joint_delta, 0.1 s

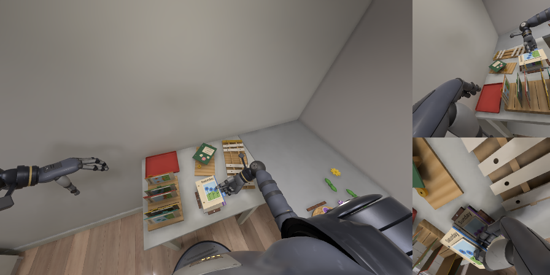R joints -5 15 7 87 65 -92 79, 379 -171 78, -2 100 -5, 2 -5 -100, 1, tips 15 40 124, 23 56 125, 6 55 125, -10 43 56, -22 42 51. L joints 43 75 -54 97 122 -53 -56, 484 314 281, 0 -24 -97, -51 84 -21, 96, tips 15 12 123, 21 -106 124, 4 -106 125, -13 -107 122, -28 -104 102. Torso joints 911. Base. Camera 125 -25 771, 64 -21 -74, -31 -95 0

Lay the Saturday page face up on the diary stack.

R501500499496499502497499t502518493i498492497m500491495r500500500l501499501 B500500500
